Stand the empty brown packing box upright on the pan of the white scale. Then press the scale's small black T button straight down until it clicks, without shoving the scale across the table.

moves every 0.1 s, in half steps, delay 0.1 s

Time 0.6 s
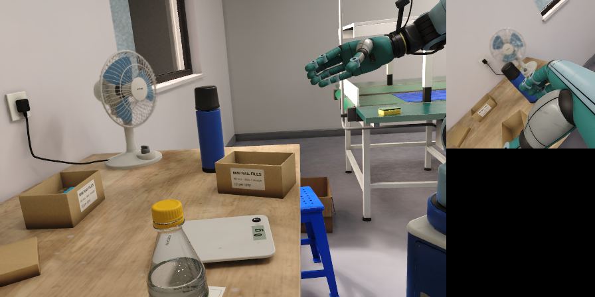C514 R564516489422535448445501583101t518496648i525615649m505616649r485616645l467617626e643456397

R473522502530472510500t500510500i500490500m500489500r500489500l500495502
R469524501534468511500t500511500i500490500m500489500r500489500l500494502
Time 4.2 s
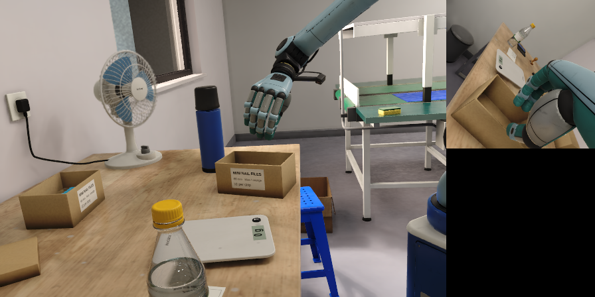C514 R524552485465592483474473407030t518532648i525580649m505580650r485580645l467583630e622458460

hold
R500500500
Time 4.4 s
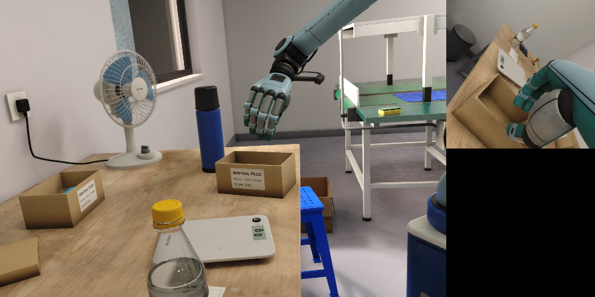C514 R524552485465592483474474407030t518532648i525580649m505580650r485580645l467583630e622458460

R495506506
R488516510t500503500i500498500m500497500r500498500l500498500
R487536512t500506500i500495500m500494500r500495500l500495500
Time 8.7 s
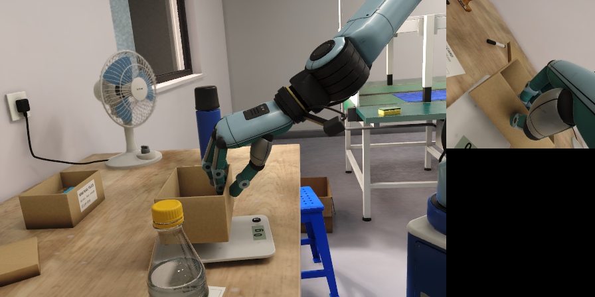C514 R498557407470592525405473483000t518547647i525566649m505564648r486561645l467562630e625453445

hold
R500508500500498500500
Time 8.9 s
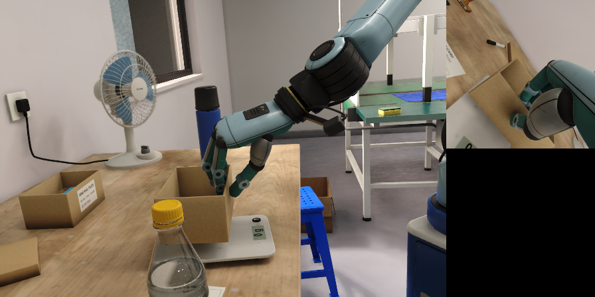C514 R498557407469592524405473483000t518547647i525566649m505564648r486561645l467562630e625453445

R499516498500496500500
R499526496500494500500t500508497i500493497
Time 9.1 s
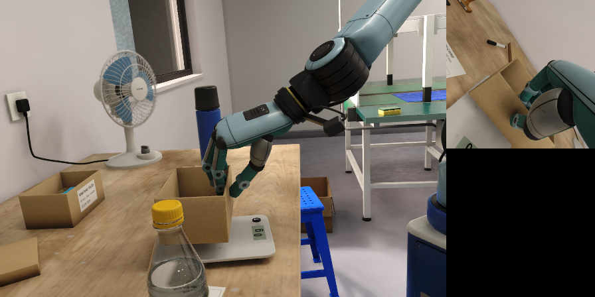C514 R498558407469592524405473482000t518547647i525566649m505564648r486561645l467562630e625454445

R499528496500492500500
R499530496500492500500
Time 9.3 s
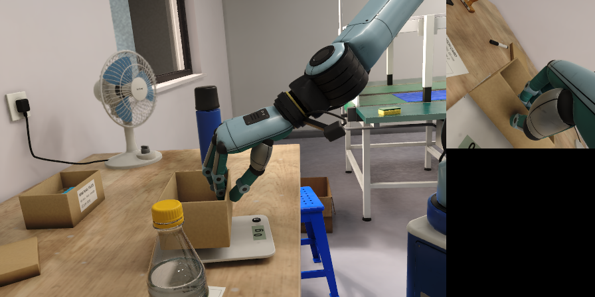C514 R498560406469592523406473481000t518547647i525565649m505563648r486561645l467562630e625455445

R499524496t500506498i500495498
R499518496500496500500t500502500i500499500m500499500r500499500
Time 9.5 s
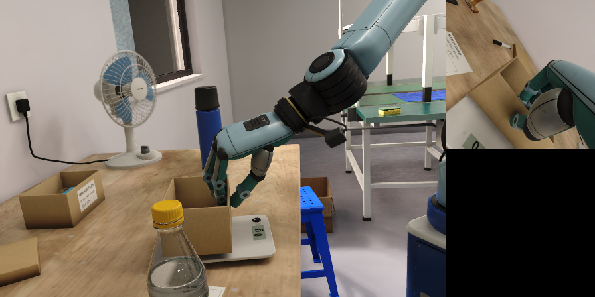C514 R497562406469592523406473479000t518546647i525565649m505563648r486561645l467562630e624456445

Rt500499500i500501500m500501500r500501500
R500504500l500501500
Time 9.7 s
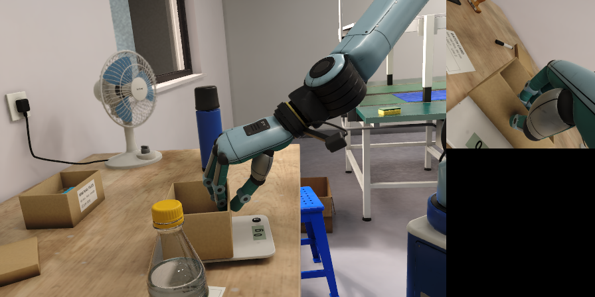C514 R497563406468592522406473478002t518546648i525566649m505564649r485561645l467562630e624456445

Ri500501500m500502500r500501500l500502500
Rt500499500r500502500
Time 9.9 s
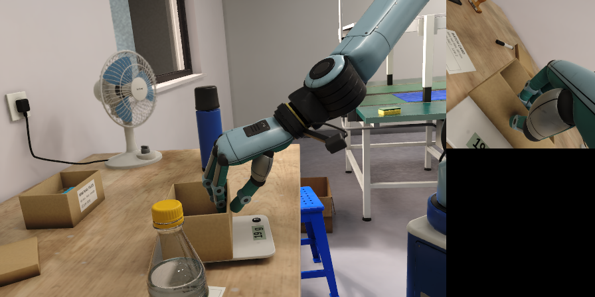C514 R497563406468592522406473478003t518545647i525567649m505565648r485562645l467563630e624456445

Rt500497500i500503500m500503500r500503500l500504500
Rt500492500i499507500m500508500r500509500l500507500
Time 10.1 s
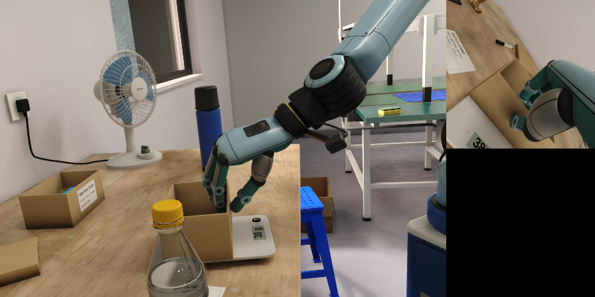C514 R497563406468592522406473478005t518544648i525568649m505566649r485563645l467564630e624456445

Rt500490500i500510500m500511500r500513500l500512500
R500496500t500490500i500509500m500511500r500509499l500516500
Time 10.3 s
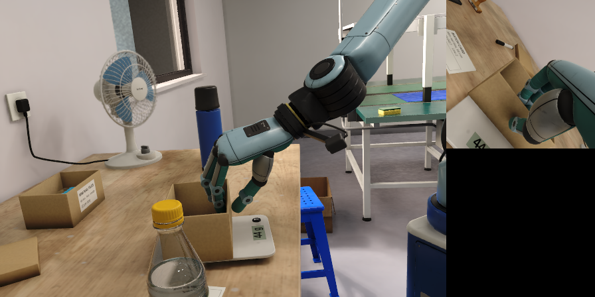C514 R497563406468592522406473478017t518538647i525574649m505572648r485571645l467570630e624457445

R500486500i500506500r500510500
R502472499
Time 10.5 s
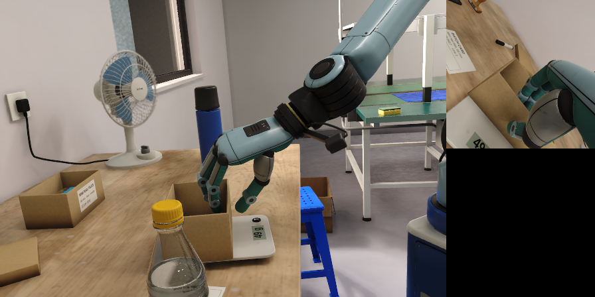C514 R497562406468592522406473478028t518533647i525579649m505579648r485578645l467582630e624456445

R502450499
R506434505498500501500m500501501
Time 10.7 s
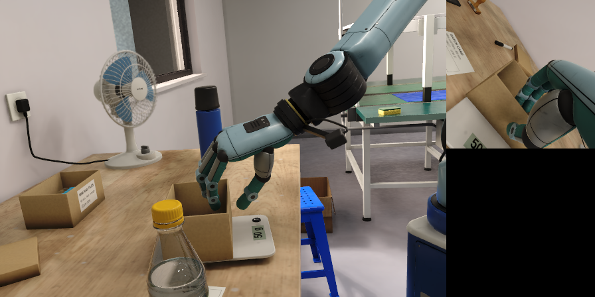C514 R497560406468592522406473478029t518532647i525580649m505579648r485580645l467582630e625454445

R513430515490502503500
R525440530480502504500e570492534
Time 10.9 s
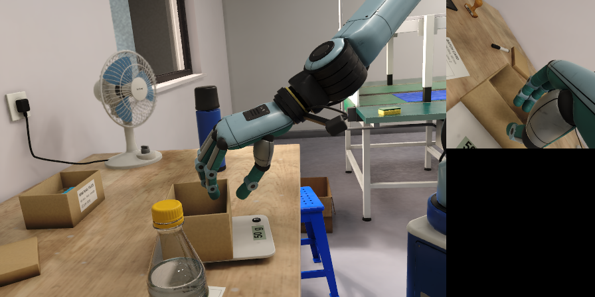C514 R498554406468592521406472478030t518532647i525580649m505580649r485580645l467582630e627452447

R536458544469502507500e591516542
R542476552463502509500
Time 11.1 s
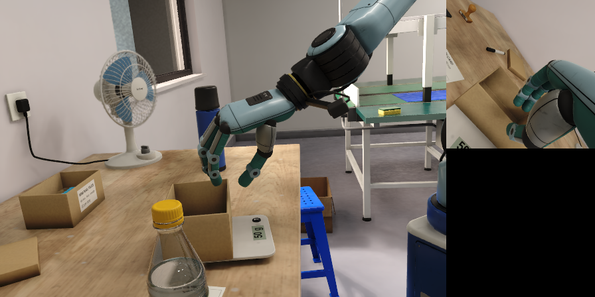C514 R500550409467593514407469481030t518532647i525580649m505580649r485580645l467582630e634452450

R545490554461502509500
R544496552463502509500
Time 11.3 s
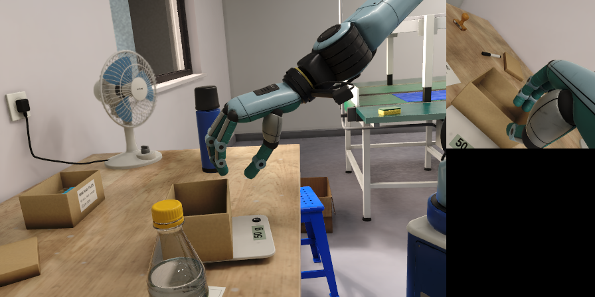C514 R504549413464593504407465485030t518532647i525580649m505580649r485580645l467582630e643456453

R540498545469502507500
R533500536474502505500
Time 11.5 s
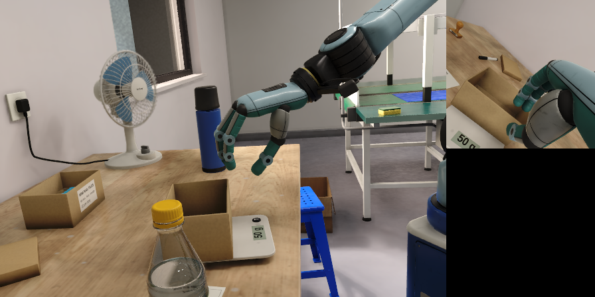C514 R507548417462592495408462489030t518532647i525580649m505580649r485580645l467582630e651461455

R524500526480500504500
R516500518486500502500
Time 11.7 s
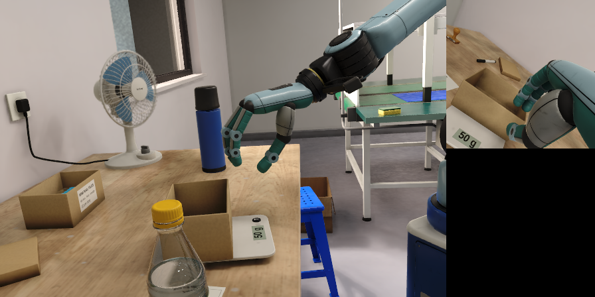C514 R509548419461591490409460492030t518532647i525580649m505580649r485580645l467582630e656465455

hold
hold
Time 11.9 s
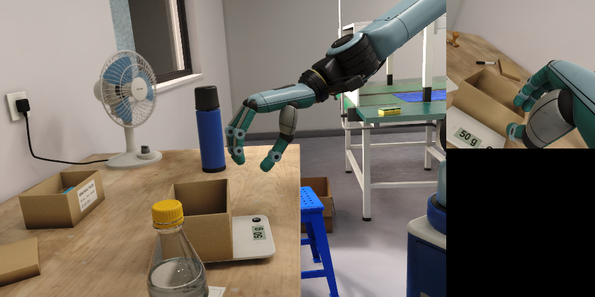C514 R510548420460591487409459493030t518532647i525580649m505580649r485580645l467582630e658466455

hold
hold
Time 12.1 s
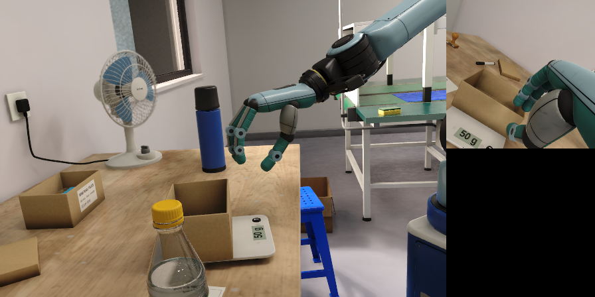C514 R510548420460591487409459493030t518532647i525580649m505580649r485580645l467582630e658466455

Rt501500501i500502500
Rt523511500i501513502m500509503r499502501
Rt551533488i503548495m500533505r499514503l498508500
Rt558555468i505575478m500570495r497549499l493524497
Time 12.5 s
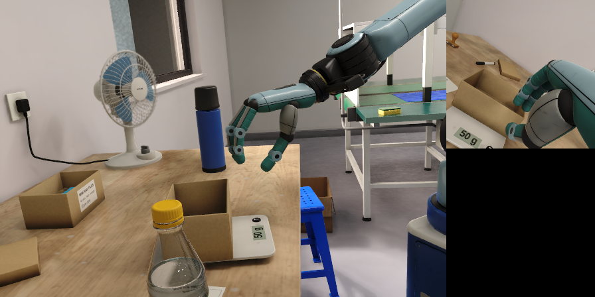C514 R510548420460591487409459493032t532537649i525588651m504585652r485582646l467583630e658466455

Rt535567451i506570467m501584475r495578479l488546485
Rt496564450i503537477m501559474r495572468l489550476
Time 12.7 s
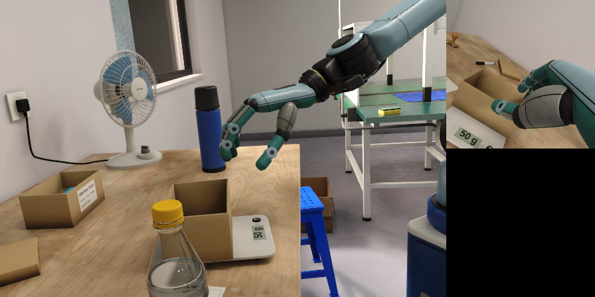C514 R510548420460591487409459493049t582584619i530653632m504649647r482630644l460608627e658466455

Rt490537468i501513489l493537476
Rt489517486i500504496m500510490r500510492l499510492
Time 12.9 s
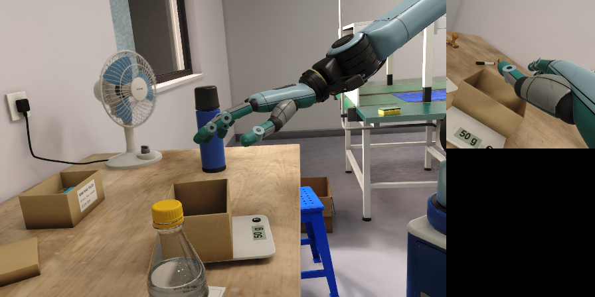C514 R510548420460591487409459493032t573620590i531665621m505674630r479669620l453640608e658466455

Rt497498503i495486513m499491506r501494505l500501499
Rt495480514i489449530m499435522r502457524l502484512
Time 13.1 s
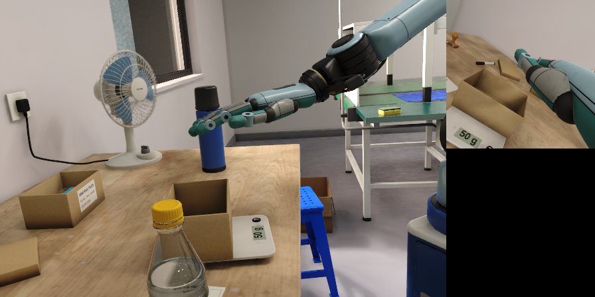C514 R510548420460591487409459493032t571622587i531666620m505677627r479669620l454641607e658466455

Rt484463517i490411530m501387496r505403509l509441515
Rt466452508i495411513m503395455r507393467l517412487
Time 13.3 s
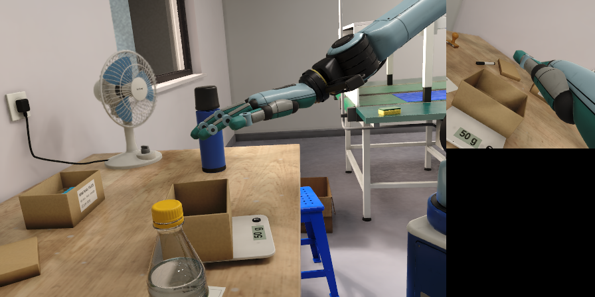C514 R510548420460591487409459493009t573608599i522634644m504634648r481642637l455631614e658466455

Rt458453494i500442499m502444446r507428438l516426455
Rt463453491i500479497l516468454
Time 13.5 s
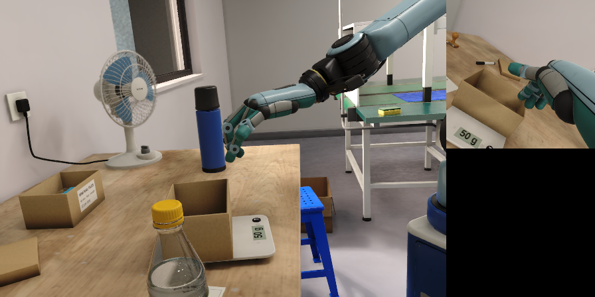C514 R510548420461591487409459493000t565602607i519575652m506557611r486558614l462559611e658466455

R500500500t464453490i500492498l506497475
Rt466453489i499494499m500499497r500500494l501500491
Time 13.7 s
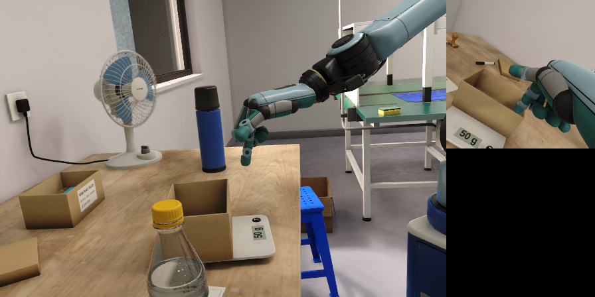C514 R510548420460591487409459493000t564602608i518570652m507552595r488548581l474546576e658466455

Rt465452488m500499497l500500495
Rt467453490i498494498
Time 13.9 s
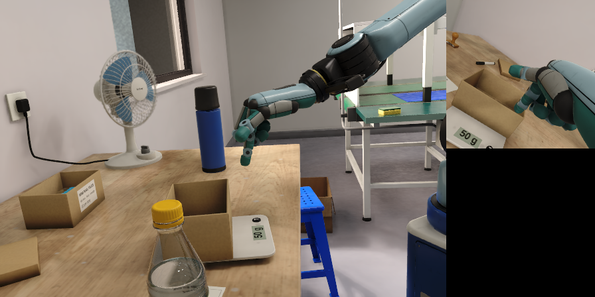C514 R510548420460591487409459493000t562602609i518570651m507552594r488548580l474547573e658466455

Rt483449482m500499497
Rt489462494i497498499
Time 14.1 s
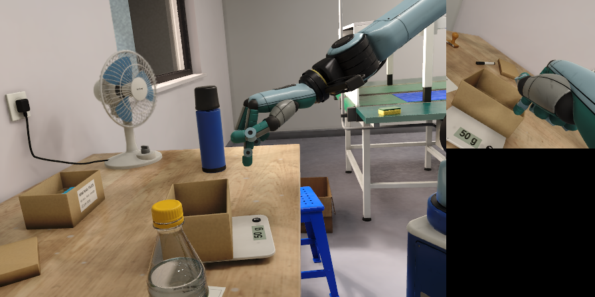C514 R510548420460591487409459493000t539576600i519564650m507551592r488548579l474546571e658466455

Rt493488497i497498499m500500498e498492501
Rt496494498
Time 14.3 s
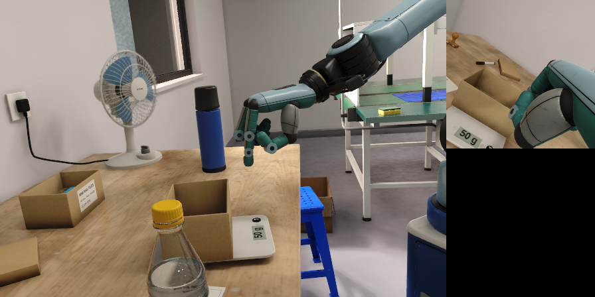C514 R510548420460591487409459493000t531556597i519564650m507551590r488548579l474546571e658466455

Rt497497499m500501499e496488499
Rt497498499i497498499m500501499
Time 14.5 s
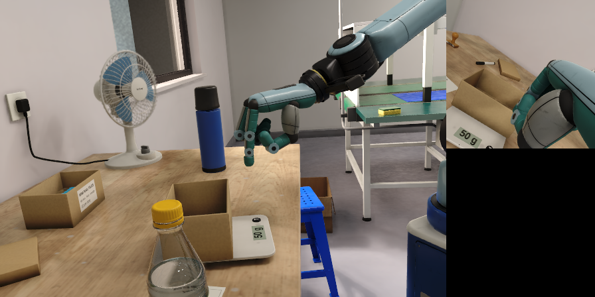C514 R510549420460591487409459493000t528552596i520562649m507551590r488548579l474546571e658465455

Re496486499
hold
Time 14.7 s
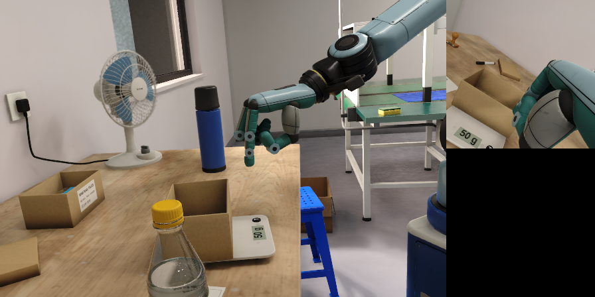C514 R510548420460591487409459493000t527552596i520562649m507552589r488548579l474546571e657465455

Rt499500500e494484500
hold
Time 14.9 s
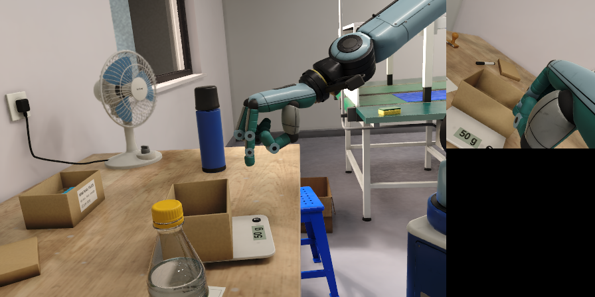C514 R510548420460591487409459493000t526552596i520562649m507552589r488548579l474546571e657464455

Ri496502501e491480498
hold
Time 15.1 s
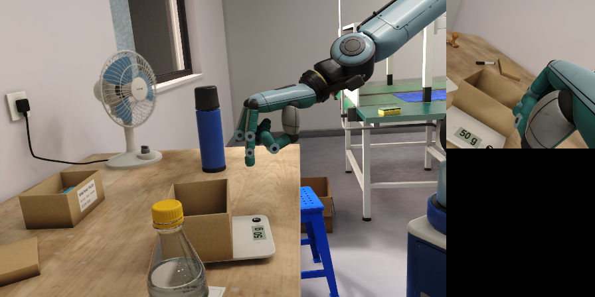C514 R510548420460591487409459493000t526552596i520562649m507552589r488548579l474546571e656462455

Re487472498
Re484468496
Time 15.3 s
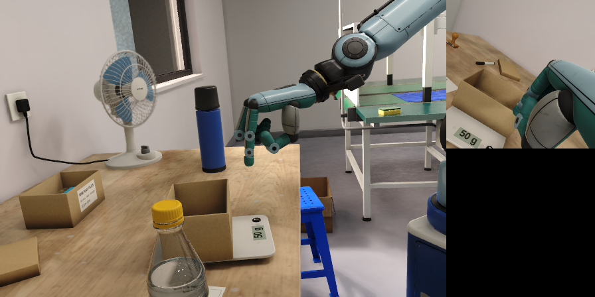C514 R510548420460591487409459493000t526552596i519564650m507552589r488548579l474546571e656461454

R500502500e480462495
R500510500e480472495
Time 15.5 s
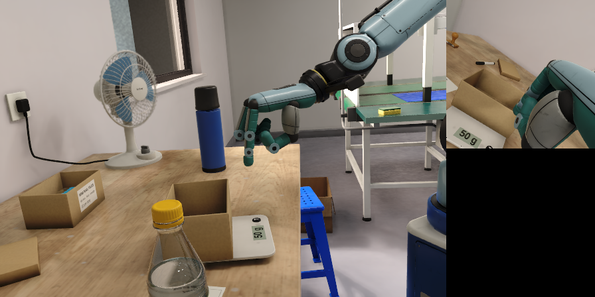C514 R510548420460591487409459493000t526552596i519564650m507552589r488548579l474546571e654458454

R500522500
R500542500
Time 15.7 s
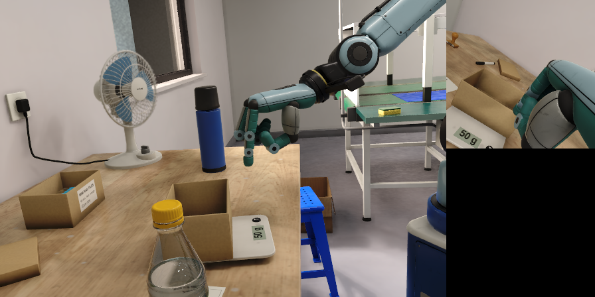C514 R510550420460591487409459493000t526552596i519564650m507552589r488548579l474546571e653456454

R500560500
R500576500
